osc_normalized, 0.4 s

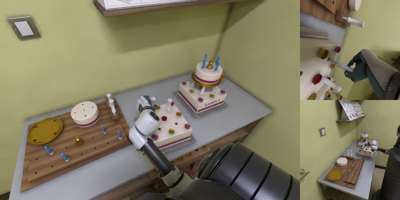R 437 -404 184, 19 -88 -44, 97 25 -8, 6, tips 17 30 124, 16 58 126, 6 45 63, -10 43 56, -22 42 50. Base. Head -41 44. Camera 52 -58 717, 54 -47 -70, -66 -76 0

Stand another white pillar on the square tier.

[0.005, 0.000, -0.061, 0.000, 0.000, 0.000, 1.00, 0.000, 0.000, 0.000, 0.000, 0.000, 0.000, 0.000, 0.000, 0.000, 0.000, 0.000, 0.000, 0.000, 0.000, 0.000, 0.000, 0.000, 0.000, 0.000, 0.000]
